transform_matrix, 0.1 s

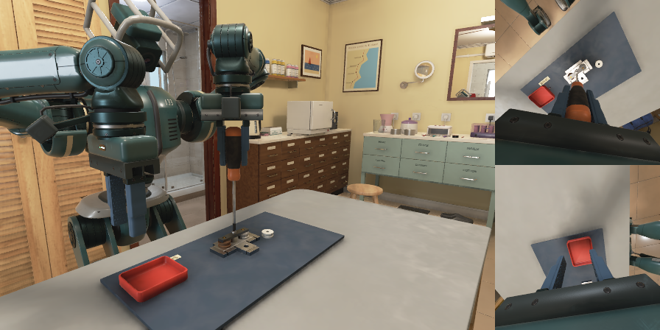R 516 -264 123, 0 0 -100, -100 -1 0, 45. L 511 -49 183, 1 0 -100, 76 65 1, 29. Base. Camera 905 -434 279, -67 72 -19, 73 68 0
right matrix: 0.008 -1.000 -0.001 0.516 -1.000 -0.008 0.000 -0.264 0.000 0.001 -1.000 0.123; gripper: 0.045
left matrix: -0.647 0.762 0.010 0.511 0.762 0.647 -0.004 -0.049 -0.009 0.005 -1.000 0.183; gripper: 0.029
base: 0.000 0.000 0.000

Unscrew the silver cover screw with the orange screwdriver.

left matrix: -0.196 0.981 0.008 0.512 0.981 0.196 0.001 -0.050 -0.001 0.008 -1.000 0.182; gripper: 0.000
